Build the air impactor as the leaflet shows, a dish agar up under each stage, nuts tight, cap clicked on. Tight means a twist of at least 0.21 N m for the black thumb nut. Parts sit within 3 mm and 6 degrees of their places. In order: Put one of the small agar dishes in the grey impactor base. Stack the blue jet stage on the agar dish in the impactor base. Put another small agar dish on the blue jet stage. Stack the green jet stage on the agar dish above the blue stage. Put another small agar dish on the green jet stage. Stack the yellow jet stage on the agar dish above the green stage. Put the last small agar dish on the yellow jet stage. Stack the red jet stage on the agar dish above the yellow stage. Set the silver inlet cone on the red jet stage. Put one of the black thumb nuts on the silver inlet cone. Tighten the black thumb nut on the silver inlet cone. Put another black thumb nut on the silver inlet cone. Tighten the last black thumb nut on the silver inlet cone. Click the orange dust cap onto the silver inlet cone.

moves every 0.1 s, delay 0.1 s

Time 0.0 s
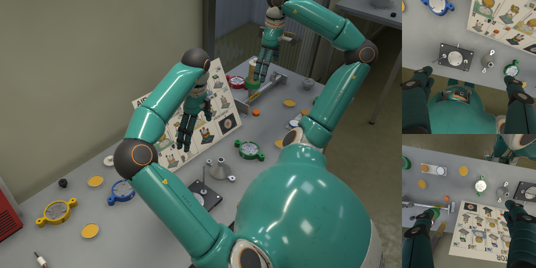C543 R558654495500600501449501414126t500425646i512574647m488574647e620631473 L498673434499600500551500586126t500575645i512426647m488426647e467634370

hold
B499501495
B498502483
B496504466
B494506451
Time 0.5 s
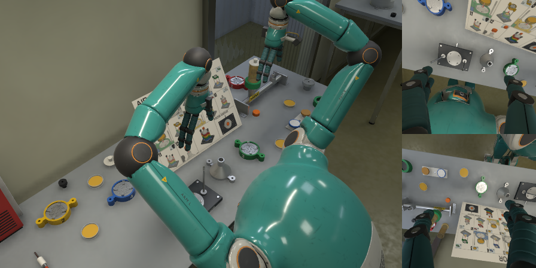C543 R565655495500600500445501417126t500425646i512574647m488574647e626631469 L501673436499600500556500583126t500575645i512426647m488426647e467634373

B492507440
B491508434
B491508433
B492508436
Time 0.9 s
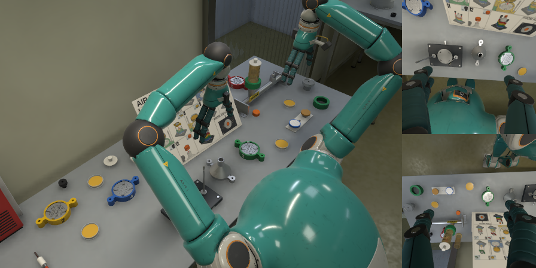C543 R586654489500600500431500427126t500425646i512574647m488574647e639631456 L514673442499600500569501573126t500575645i512426647m488426647e469634384

B493507444
B495505457
B497503473
B499501489
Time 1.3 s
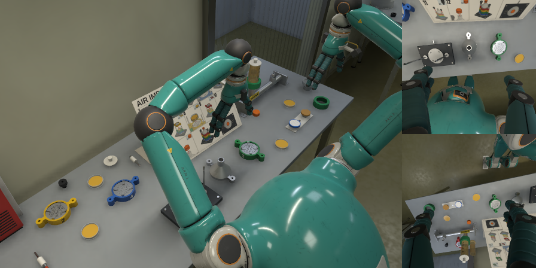C543 R605654481500600501421500439126t500425646i512574647m488574647e653631439 L526673446499600500579501561126t500575645i512426647m488426647e474634397

hold
hold
hold
hold
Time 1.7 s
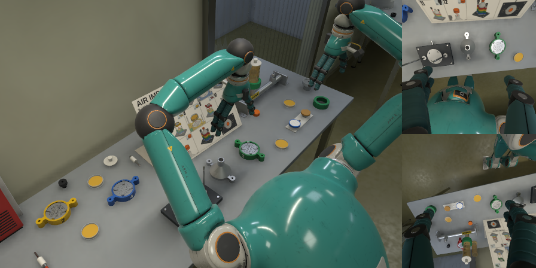C543 R606654481500600500420501439126t500425646i512574647m488574647e655631437 L526673446499600500580500560126t500575645i512426647m488426647e474634398

R501506507504495504500t500504500i500496500m500496500e512514510 L491503495500497500500t500496500i500504500m500504500
R500513516507489508500t500512500i500488500m500488500e520526518 L479507490500494499500t500488500i500512500m500512500
R499525528504482505500 L465513484500490499500t500488500i500512500m500512500
R498535537501475499500t500510499i500490499m500490499 L453517478499487500500t500490500i500511500m500511500
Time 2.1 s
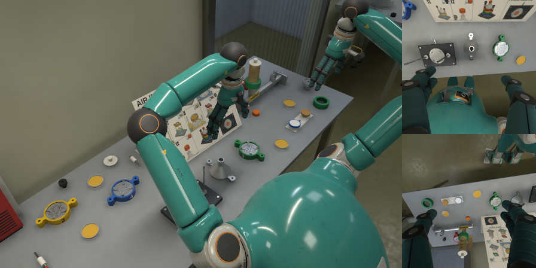C543 R606658486493600506428499431115t500433646i512565647m488565647e659637441 L521675443500600500576500565115t500567646i512435647m488435647e470635395

R496542543500471496500t500507500i500489500m500489500e499521536 L446519474499485500500t500493500i500511500m500511500
R497544546500470496500t500506500i500489500m500489500e494513528 L444520473500484500500t500495500i500511500m500511500
R499544546501470497500t500506500i500488500m500488500e491507522 L444519472500484500500t500495500i500511500m500511500
R499544546502470498500t500506500i500489500m500489500e492513525 L444519472499484500500t500494500i500511500m500511500
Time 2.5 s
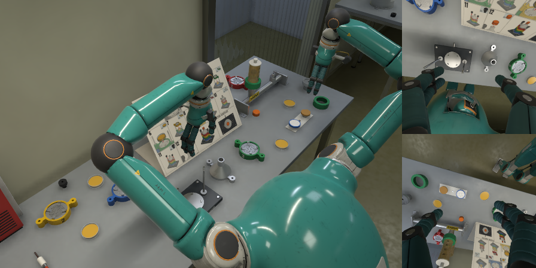C543 R605677505496600503464501407092t500443646i512552647m488552647e659645455 L497684432500600501559499581093t500558646i512448647m488448647e451640380

R499543546503469500500t500507500i500490500m500490500e495522528 L444520472499484500500t500492500i500510500m500510500
R499543547505469501500t500508500i500495500m500495500 L443521473500484500500t500491500i500504500m500504500
R499542546508470502500t500509500i500496500m500496500 L444522473500484500500t500491500i500504500m500504500
R498542546509470501500t500509500 L445524473499484501500t500491500e488517453
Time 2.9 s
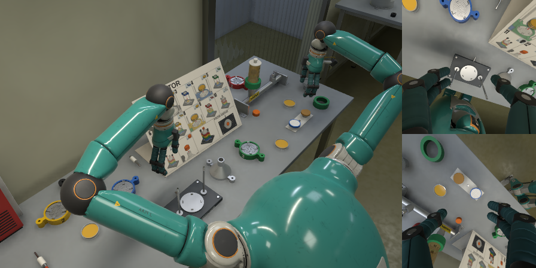C543 R604696525494600505509506401073t500451646i512542647m488542647e657654467 L473693420501600501537499593074t500548646i512458647m488458647e439648358

R499542547506469499500t500505499i500492499m500492499 L446527473499485501500t500496499i500507499m500507499
R499544548503470496500t500499500i500499500m500499500 L446529474500485501500t500501500i500501500m500501500
R498542546501472494500t500505500i500498500m500498500e472551538 L447531475500485501500t500496500i500503500m500503500
R497538541499474493500t500502500i500503500m500503500 L447531475500485500500t500498500i500498500m500498500
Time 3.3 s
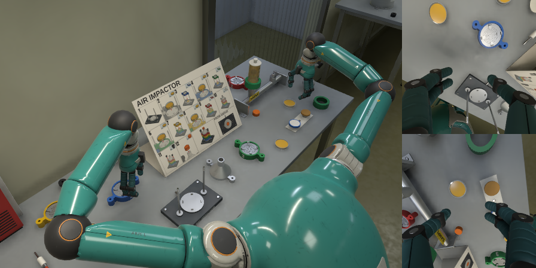C543 R604715545493599508552510415064t500457646i512538646m488538646e652672480 L449705408500600500514500599065t500544646i512462647m488462647e435657338

R498528531497480494500 L447531474500485500500
R499520521495486495500 L448531474500485501500
R499509511496493497500 L451529475500486501500
R500503503 L454527477500487501500
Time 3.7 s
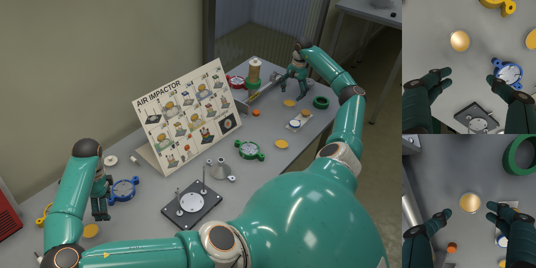C543 R603726557499600500574501432063t500459645i512540646m488540646e637685491 L427718397500600500492500600064t500541646i512460647m488460647e435663324

R501500500 L465521482500490501500
L478514488500493501500
L489506495
hold
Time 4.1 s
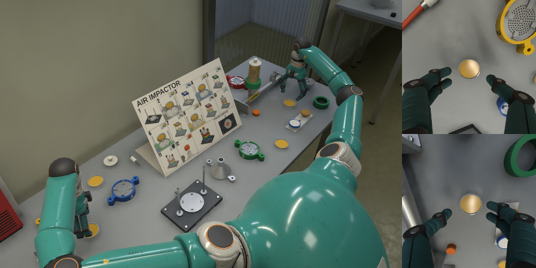C543 R603726557500600500574500432063t500459645i512540646m488540646e635686492 L413726390500600500478500598064t500541646i512460647m488460647e436666319

hold
L501500500
hold
hold
L502505501
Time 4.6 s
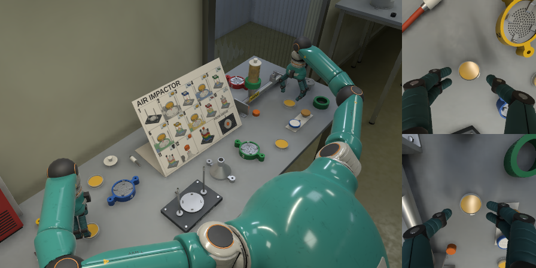C543 R603726557500600500574500432063t500459645i512540646m488540646e635686492 L413726390500600500479499598064t500541646i512460647m488460647e436666319

L504512502
L504517502
L502519501
L501517501
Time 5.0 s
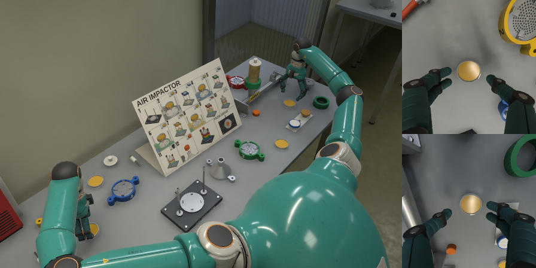C543 R603726557500600500574500432063t500459645i512540646m488540646e635686492 L415731390500600500479500598064t500541646i512460647m488460647e436666320

L500513500t500496500i500504500m500504500
L500508500t500495500i500505500m500505500
L500504500t500495500i500505500m500505500
Lt500495500i500505500m500505500
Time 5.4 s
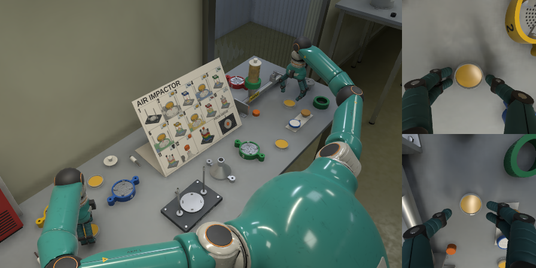C543 R603726557500600500574500432063t500459645i512540646m488540646e635686492 L415737390500600500479500598059t500538646i512463647m488463647e435667320

Lt500495500i500505500m500505500
Lt500495500i500505500m500505500
Lt500499500i500501500m500501500
Lt500496499i500502500m500502500
Lt500493498i500505499m500505499
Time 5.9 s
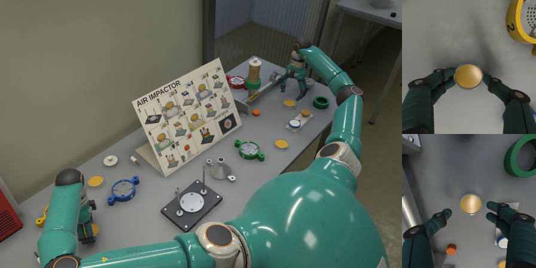C543 R603726557500600500574500432063t500459645i512540646m488540646e635686492 L415737391500600500479500598050t500534646i512467647m488467647e435667320

L500500500499500500500t500490498i500507499m500507499
hold
Lt500491498i500508498m500508498
hold
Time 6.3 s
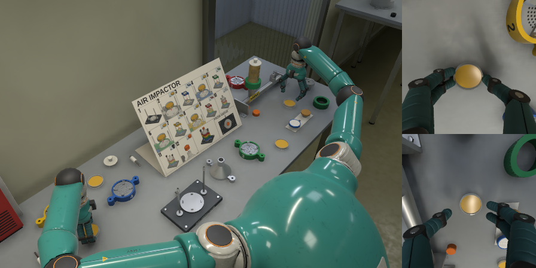C543 R603726557500600500574500432063t500459645i512540646m488540646e635686492 L415737391500600500479500598048t500532645i512468647m488468647e435667320

hold
L500499500
L501495500
L502486501
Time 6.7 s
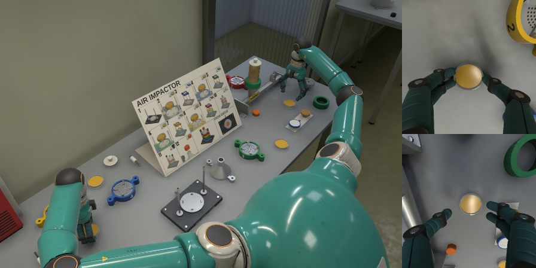C543 R603726557500600500574500432063t500459645i512540646m488540646e635686492 L415737391500600500479500598048t500533645i512468646m488468646e435667320

L507477502
L521468507500500499500
L537461513
L548460517e500490509
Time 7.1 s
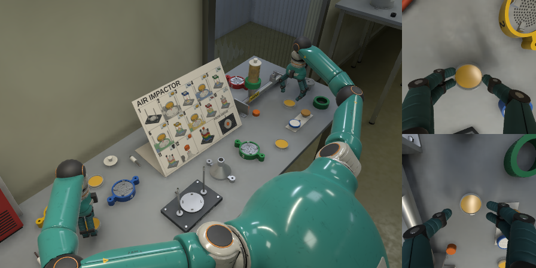C543 R603726557500600500574500432063t500459645i512540646m488540646e635686492 L419727392500600500479500598048t500533645i512468646m488468646e436666320

R500500500 L553462518e499488515
L555463519e498487520
L555463519500500499500e499483526
L555464519
